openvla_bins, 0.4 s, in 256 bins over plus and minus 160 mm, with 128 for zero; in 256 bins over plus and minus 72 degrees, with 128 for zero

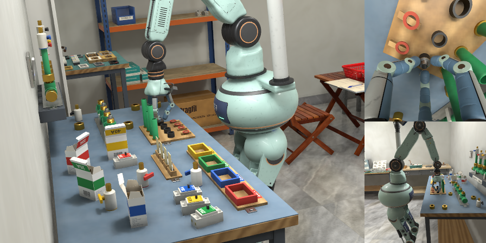R -85 -17 1831, 8 95 30, -96 15 -25, 22, tips 0 -19 146, 17 9 147, -17 9 146. Base. Camera 574, -8 -95 -30

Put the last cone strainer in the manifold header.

128 128 128 128 128 128 22 128 132 128 124 126 128 131 126 128 128 128 128
